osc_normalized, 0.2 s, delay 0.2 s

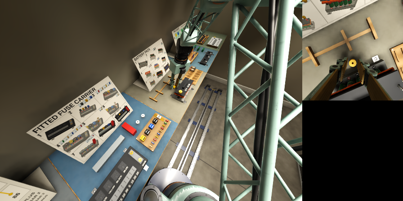R 683 445 885, 1 0 -100, 84 -54 1, 36. Base. Camera 41 252 1513, 50 34 -80, 57 -82 0

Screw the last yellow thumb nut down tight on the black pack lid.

[0.000, 0.000, 0.000, 0.000, 0.000, 0.000, 0.84, 0.000, 0.000, 0.000]
